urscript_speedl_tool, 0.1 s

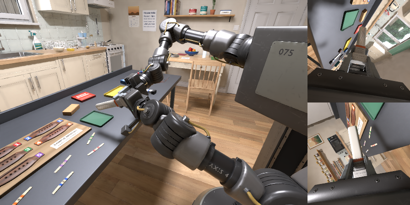R -131 255 523, -67 39 -63, 43 90 10, 31. L -103 244 504, -58 18 80, -43 -90 -10, 39. Camera 401, 1 44 90, 100 -2 0

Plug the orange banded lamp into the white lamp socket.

speedl(in_tool([0.000, 0.000, 0.000, 0.00, 0.00, 0.00]), a=5) # right
rq_move(254) # right
speedl(in_tool([0.000, 0.000, 0.000, 0.00, 0.00, 0.00]), a=5) # left
rq_move(255) # left
